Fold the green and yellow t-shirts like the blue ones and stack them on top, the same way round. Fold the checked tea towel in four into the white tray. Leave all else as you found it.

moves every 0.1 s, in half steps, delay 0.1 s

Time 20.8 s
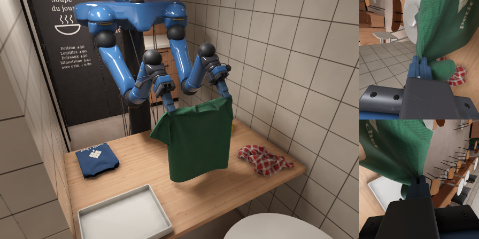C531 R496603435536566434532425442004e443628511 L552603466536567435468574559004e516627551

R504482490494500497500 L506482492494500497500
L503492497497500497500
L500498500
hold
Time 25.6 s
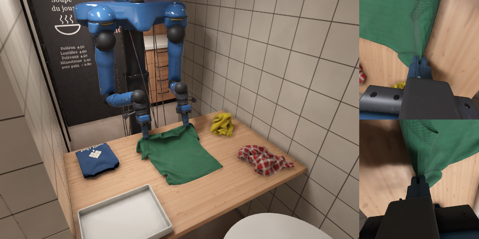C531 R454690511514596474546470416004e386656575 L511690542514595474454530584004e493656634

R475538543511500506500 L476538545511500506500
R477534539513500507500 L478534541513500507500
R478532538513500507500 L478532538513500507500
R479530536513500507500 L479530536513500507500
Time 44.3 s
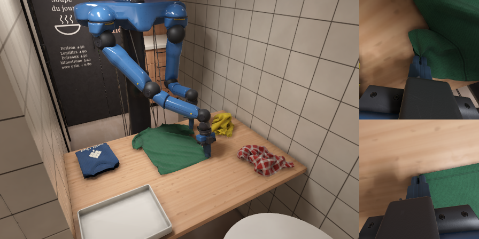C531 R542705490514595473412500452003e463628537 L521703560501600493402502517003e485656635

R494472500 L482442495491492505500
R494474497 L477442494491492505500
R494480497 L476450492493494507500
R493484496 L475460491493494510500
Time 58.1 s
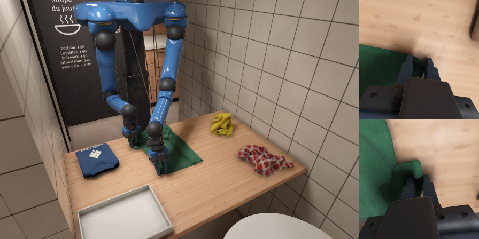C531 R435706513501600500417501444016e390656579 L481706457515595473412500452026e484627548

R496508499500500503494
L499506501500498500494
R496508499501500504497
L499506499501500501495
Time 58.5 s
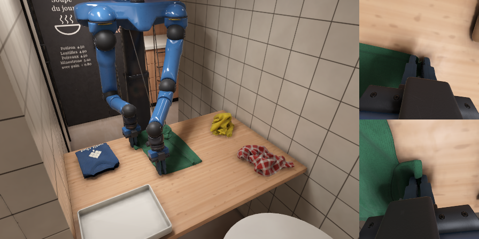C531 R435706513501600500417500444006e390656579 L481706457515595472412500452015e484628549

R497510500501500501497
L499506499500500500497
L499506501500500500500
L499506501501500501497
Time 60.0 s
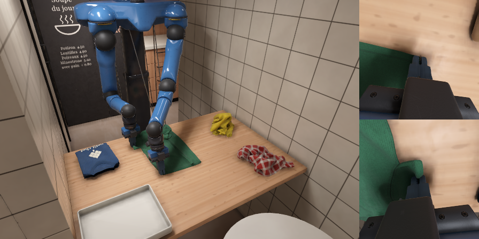C531 R433706513501600500418501443004e390656580 L481706457515595473412500452003e484628549

R469480494501492501500 L500498500
R470476495500490500500 L500496500
R476472495500490500500 L500494500
R483472500500490500500 L501492501
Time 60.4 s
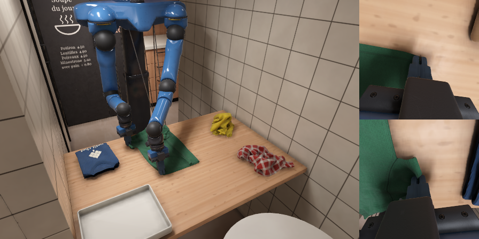C531 R426702511501600500422500438003e391656582 L481705457515595473412500452003e484629549

R494470503499490499500 L501490501
R507466507499490496500 L503488503
R517460512497488491500 L506484503
R522458515496488487500 L508482506
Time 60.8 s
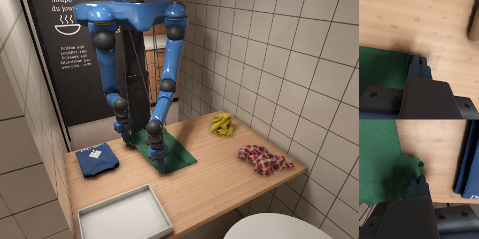C531 R426694512503600499427502432003e391656583 L481703457515595473412500452003e485630551

R528458518496490484500 L508480506
R531460520496490484500 L511482506
R535466522499490484500 L511482506
R538472522500490486500 L513484507
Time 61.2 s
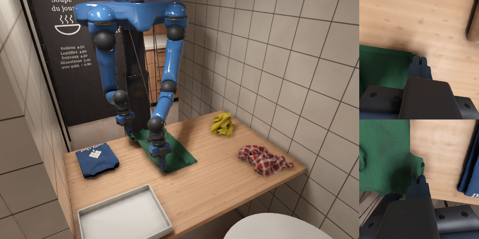C531 R432685516514599496433507426003e389655585 L484699458515595473412500452003e486633553

R541474525502492484500 L515486507
R545476526503492483500 L517488509
R550480529505492482500 L518488510
R552482531506492483500 L520490512
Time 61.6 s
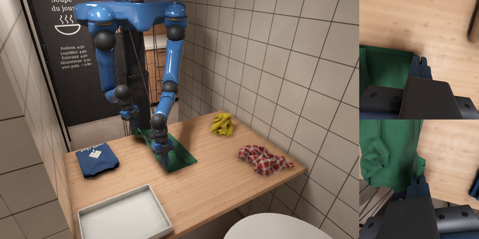C531 R442680522526597499440516422003e387655584 L487696460515595473412500452003e488636556

R552486531507492485500 L521492510
R553492529509494483500 L521494510
R552500528510498485500 L521500513
R549508528510498487500 L520502512
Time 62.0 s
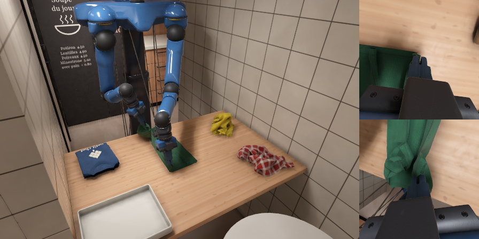C531 R454677528537593506446527420003e386655581 L491694463515595473412500452003e490638559

R549516528510498487500 L521506510
R549524528509498486500 L521510510
R545528526507498487500 L520510512
R541530525509498489500 L518510510
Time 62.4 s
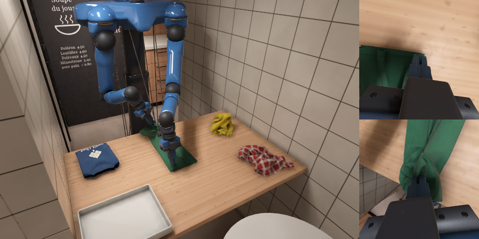C531 R465681534546588513450537422003e384655580 L496696465515595473412500452003e492640561

R536530521507500490500 L517512509
R532532516506500492500 L515514507
R527536516504500490500 L514516509
R525540515504500490500 L514518509
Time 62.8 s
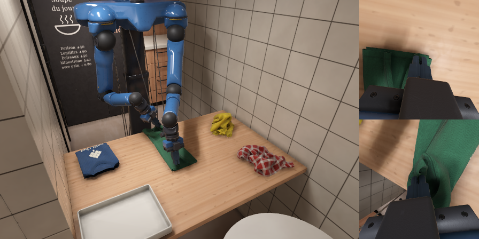C531 R473689539551584518453545424003e382655579 L500699467515595473412500452003e493642563

R524540513503500489500 L513520507
R520538512502500490500 L510520507
R514530509502500493500 L507514504
R508520506 L504508501
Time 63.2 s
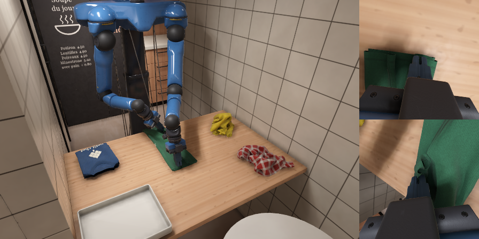C531 R477697541557580519457550425003e381655579 L502703469515595473412500452003e494643564

R503510503 L503504500
hold
hold
R500500500
hold
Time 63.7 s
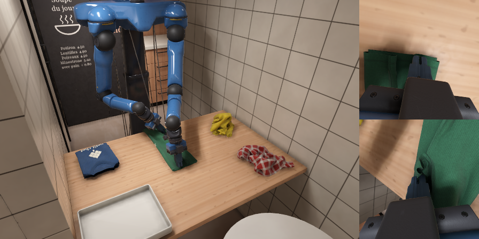C531 R478699542558579520457550425003e381655579 L503704469515595473412500452003e495643564

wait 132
R493492496 L496496499
R485482493499500501500 L493492496
R475474488499500504500 L487486493
R466466482498500507500 L483482491
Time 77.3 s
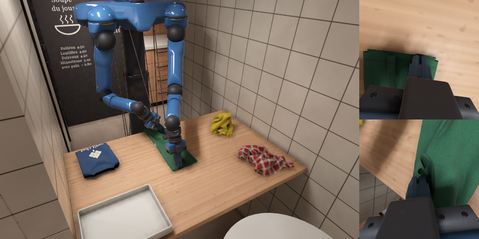C531 R476697541557580519457549425003e380654580 L502702468515595473412500452003e494642563

R461466477497500508500 L479482490
R458470477497500511500 L478484488
R458480477497500511500 L478488488
R457490475497500511500 L478494488
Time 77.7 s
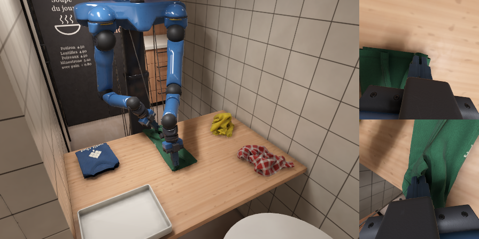C531 R467690536552584518453545424003e383654583 L497699466515595473412500452003e492640561

R451498472496500513500 L476498487
R447500471494500514500 L473498484
R447500471494500517500 L472500485
R451500472494500517500 L473500487
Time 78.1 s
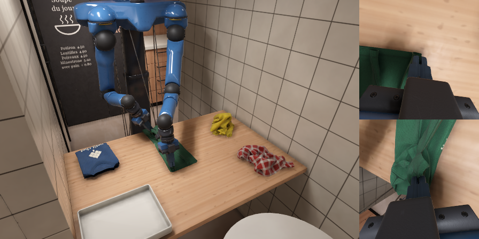C531 R456689530543589515449537422003e386654585 L491699462515595473412500452003e489637557

R462500478496500513500 L479498487
R475500488497500508500 L487500493
R493504498500500503500 L496502499
R511508506501500496500 L504502504
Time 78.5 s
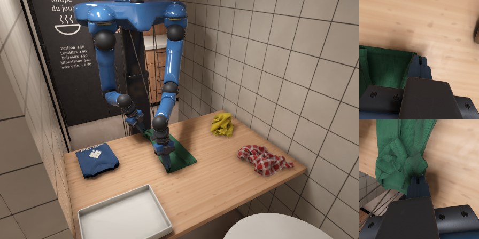C531 R449689526536592512446531422003e387655585 L488699460515595473412500452003e488635555

R524514513503500489500 L511506509
R531518518504500487500 L515508510
R531520518504500487500 L517508509
R531518518505500485500 L517510509
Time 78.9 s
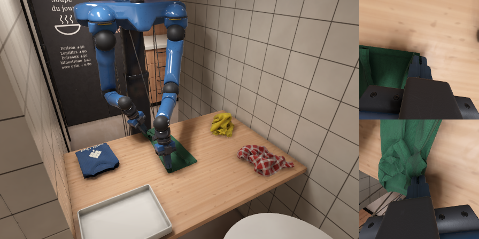C531 R454693529543589515449537422003e386654586 L490700462515595473412500452003e489637557

R529520516505500485500 L515510507
R525522515505500485500 L513510507
R524522513506500486500 L513510507
R521520513504500487500 L513510507
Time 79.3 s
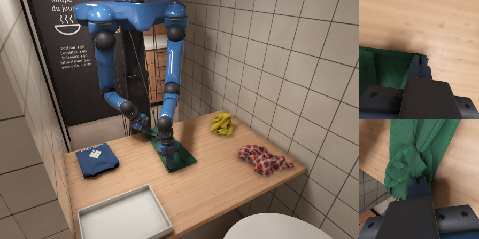C531 R460698532552583518454546424003e384654587 L493702464515595473412500452003e491639559

R518516510503500489500 L510510504
R513512507502500493500 L507506504
R506506503501500496500
hold
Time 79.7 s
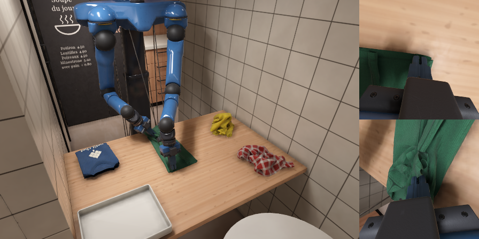C531 R464701534558579520457550425003e383653588 L495704465515595473412500452003e491639560

L500500500
hold
hold
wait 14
R496494499499500501500 L497498497
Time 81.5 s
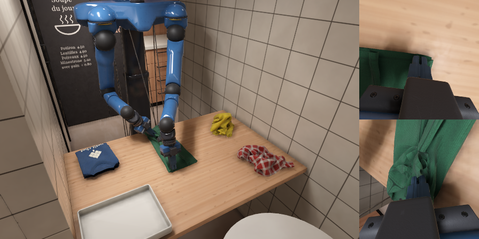C531 R464701534559579520457551425003e384653588 L495704465515595473412500452003e491639560

R492488494497502506500 L493494496
R485478490496504510500 L489490494
R476470487494504511500 L485486493
R472464482493506513500 L482484490
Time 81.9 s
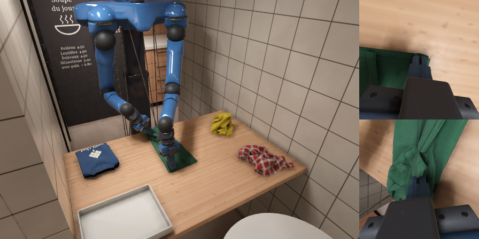C531 R460697532554583516453545425003e384653588 L493702463515595473412500452003e490638559

R471460481493506515500 L480482488
R468460481491506517500 L478482488
R466460480490508518500 L479484490
R469464480490508518500 L483488491
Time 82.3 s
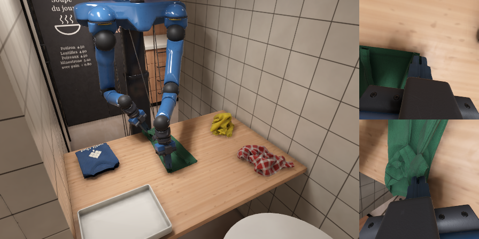C531 R453688527544590507444534425003e384653588 L488699461515595473412500452003e488636556

R471468481491506517500 L483492491
R472472480491506514500 L485496493
R473476481490508515500 L489500494
R473478481488510517500 L489502494
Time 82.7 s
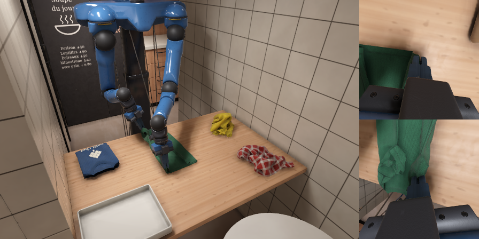C531 R447681523533594499436521426003e385654586 L485698459515595473412500452003e487634554

R474478478488510517500 L489502494
R474478478490508515500 L492502494
R479482481491508514500 L493502496
R485488487493506510500 L494502497
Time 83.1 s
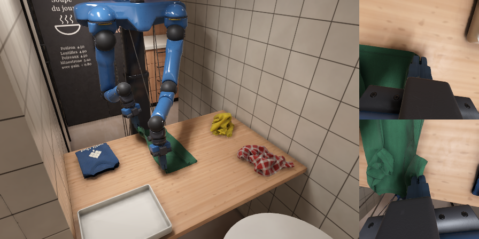C531 R441677519522597489429508430003e386655583 L483698458515595473412500452003e486632552

R489492491496504507500 L496500499
hold
R499498499499500501500
L500500500
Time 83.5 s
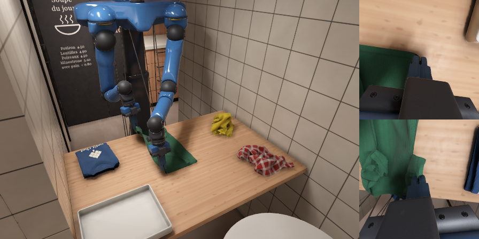C531 R440676517518597487428504431003e387655582 L482698458515595473412500452003e485632552

hold
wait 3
R507500504501498499500 L501498501
R514502509503496497500 L506498503
R522504515504494493500 L510500504
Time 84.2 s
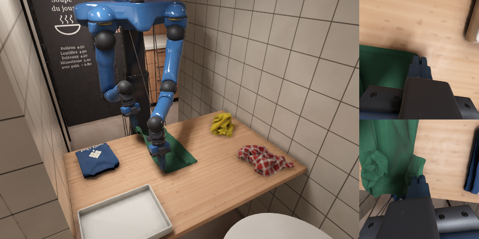C531 R441676518519597488429505430003e386655582 L483698458515595473412500452003e486632552

R529506522504492490500 L513498507
R535508525506492489500 L514498509
R536508523507492487500 L514498509
R533510523509490489500 L513498507
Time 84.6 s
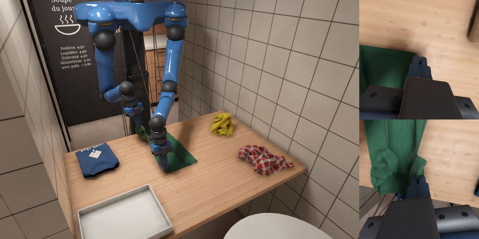C531 R447678522527596493434513426003e385655582 L485698459515595473412500452003e487634554

R532514522509490489500 L513500507
R534520520509492486500 L514504509
R533524523510490485500 L514504509
R533526523512490483500 L514504506
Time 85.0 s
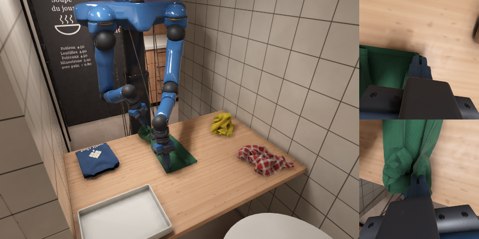C531 R455682527536593501441524423003e384655582 L488699461515595473412500452003e489636556

R531526520510492485500 L514504506
R521522516507494487500 L511504506
R514514512506494492500 L507502504
R507506504
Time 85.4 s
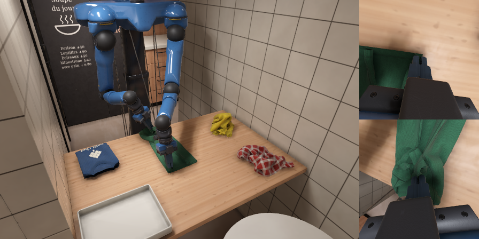C531 R461687531545589510448535422003e383654583 L491699462515595473412500452003e490637558

L500500500
R500500500
hold
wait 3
R504504504500500497500 L501500501
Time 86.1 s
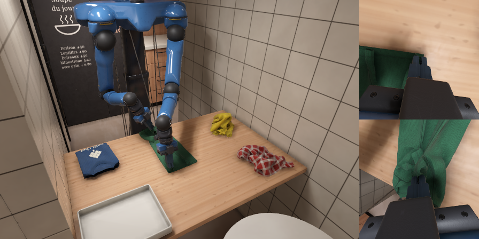C531 R461687531545588511449536422003e383654583 L491700462515595473412500452003e490637558

R510512507503500494500 L503502503
R517520509504500493500 L504506504
R521524510504500490500 L506506503
R520526512506498489500 L510508504
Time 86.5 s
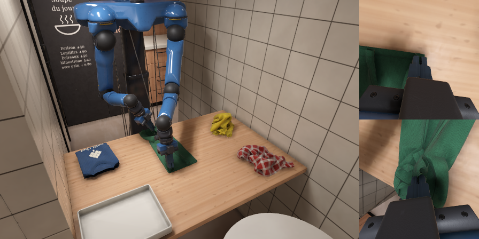C531 R464691533549586513451540422003e382654584 L492700463515595473412500452003e490638558

R520526512506498489500 L511510506
R518524510506500492500 L508510506
R515522510504500493500 L508510506
R514520509504498493500 L510510504
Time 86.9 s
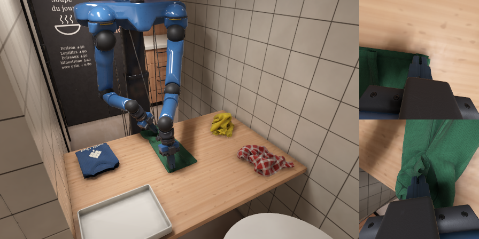C531 R468696535555582517455546424003e382654584 L494702464515595473412500452003e491639559

R513520507503498494500 L510508504
R511516506503500494500 L506506503
R507510504 L503504503
R503504503501500499500
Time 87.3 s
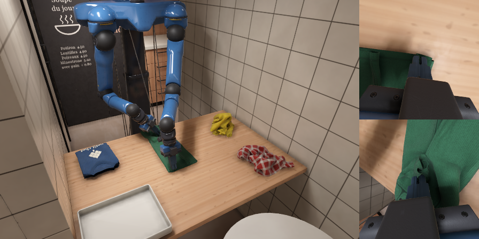C531 R471701537558579519457550425003e382654583 L496704465515595473412500452003e492639560

hold
R500500500
hold
R500500500500500500529 L500500500500500500529
R503500500
R506500503 L504500501
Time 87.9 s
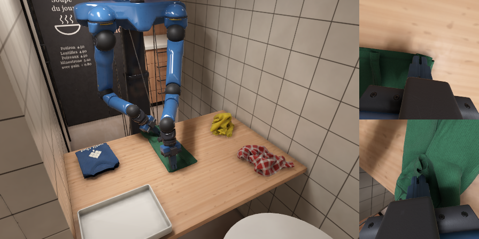C531 R471701537558579520457550425003e382654583 L496704465515595473412500452003e492639560

R507498504 L507500504
R508498506 L508500506
R511498506 L510500504
R511498506 L511500506
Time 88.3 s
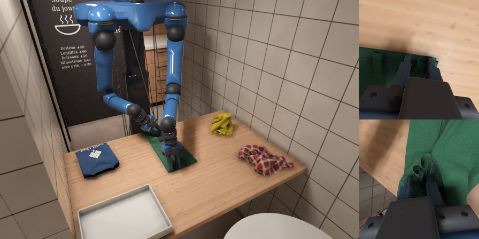C531 R473700538558579520457550425032e381654582 L497704466515595473412500452032e492640561

R510498504 L513500507
R507494504 L515500507
R503486500499500501500 L515492507
R499476499497500506500 L514480512
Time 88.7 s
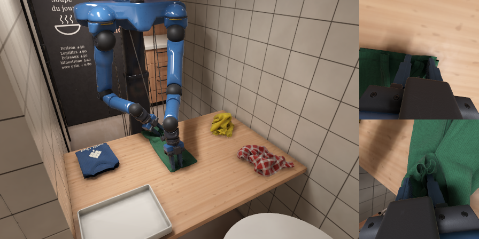C531 R474699539558579519457550425032e381654581 L500704467515595473412500452032e494642563

R496462499496502507500 L514468514
R493452498493502510500 L515456516
R492452497491502511500 L518452519
R492458494491500514500 L519456523
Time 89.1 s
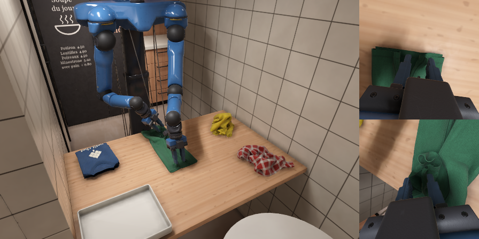C531 R473689538553584514453543423032e381655579 L504695471515595473412500452032e495644567

R486472491491498514500 L523466530501502499500
R480484488490498513500 L528474540503504500500
R472490485487494515500 L530480560504508499500
R464492482487488518500 L531480578504514499500
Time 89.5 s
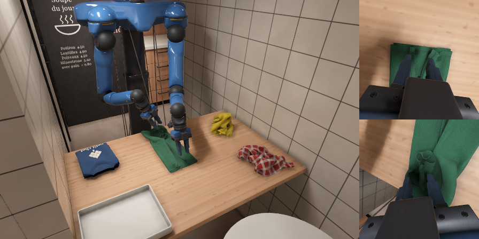C531 R469685535543590508451531419032e383655577 L510688480514595474411501455032e497648574

R455494479487486518500 L532482588507518499500
R452494476484486518500 L532482594509520497500
R452494476484484518500 L531486595509520497500
R451496475487482518500 L531488595509522497500
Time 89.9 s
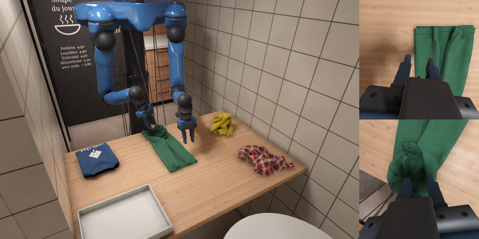C531 R458684530529596502457515411032e384656578 L517684501512596476405504469032e499654589

R451496475487484518500 L529488597509522497500
R452496474486484517500 L529488597509522497500
R451498475486482517500 L528490598510522499500
R451498475487482518500 L526490597510522499500
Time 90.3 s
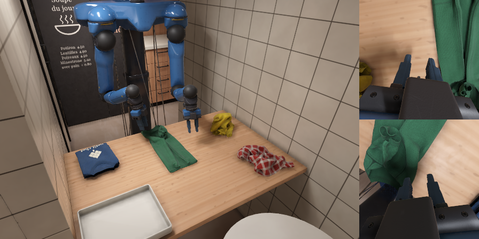C531 R447683525517598495468501405032e384655579 L523682522509598480401506486032e498657604

R455496476488484517500 L525492590509520497500
R461498479490488513500 L521494577509518497500
R471500487493492510500 L517496556506514497500
R482498490494494506500 L512498536504508499500
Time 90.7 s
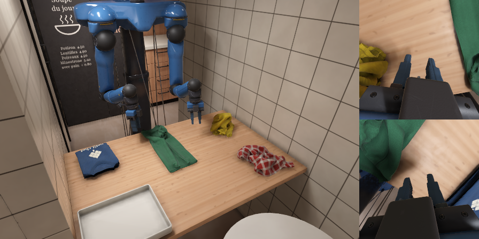C531 R439683521508599489478491403032e384655581 L528680539508598484400508500032e495658614

R492498494497496503500 L505500517503504500500
L501500504
hold
R500500500
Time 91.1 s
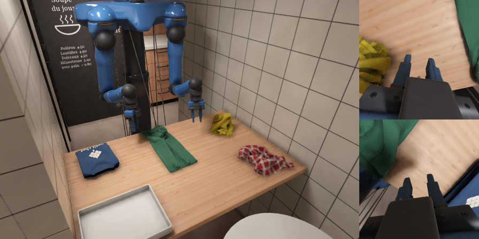C531 R438682520507599488480490403032e384655582 L529680541508599485400508502032e495658615

R501500501500500500490
R507500504500504500500
R514500506500508500500
R527502510501514499500
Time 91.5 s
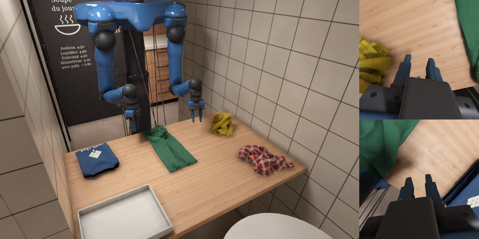C531 R439682521507599488477490403022e384655580 L529680541508599485400508502032e495658615

R538504516501522499500
R546506522503526497500
R552506525503528494500
R556506527503530494500
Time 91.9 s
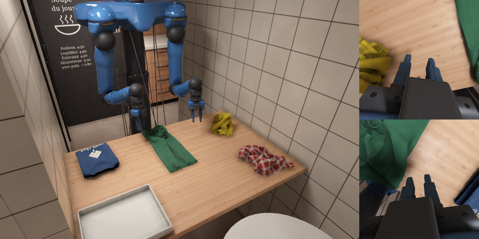C531 R449684525507599488459492409022e385656575 L529680541508599485400508502032e495658615

R556508527503532494500
R555508525506532494500
R555508525507530496500
R555510525506530497500
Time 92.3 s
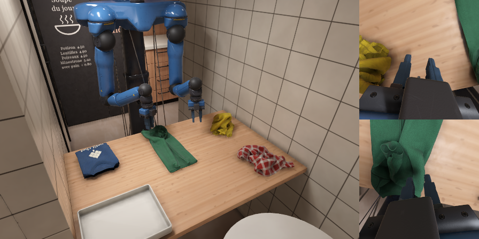C531 R462686531507599490439496421022e391658568 L529680541508599485400508502032e495658615

R553512524506530497500
R546512522507526499500
R538512519507520499500
R525512512506514500500
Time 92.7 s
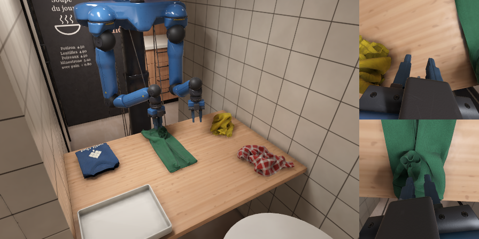C531 R472688535506600493424500435022e398658565 L529680541508599485400508502032e495658615

R513516504506508503500
R504524501506502506500
R503530500506500506500
R500536500506500506500
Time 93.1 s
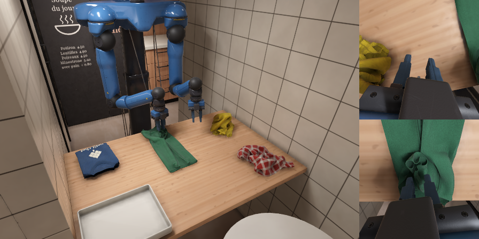C531 R474694536502600497422500437022e401658564 L529680541508599485400508502032e495658615

R500538500506500503500
R500530500
R499520501501500501500
R499510501
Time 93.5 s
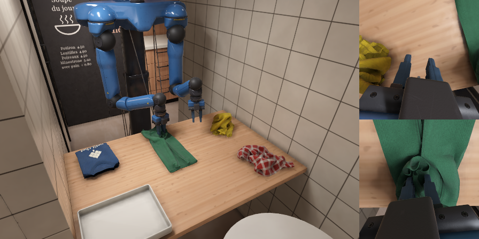C531 R474700536500600500422500438022e401658564 L529680541508599485400508502032e495658615

hold
R500500500
hold
R500500500500500500493
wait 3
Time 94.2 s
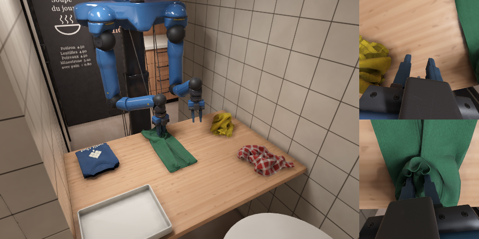C531 R474701536500600500422500438021e401658564 L529680541508599485400508502032e495658615

R500498500500500500494
hold
R500500500500500500497
hold
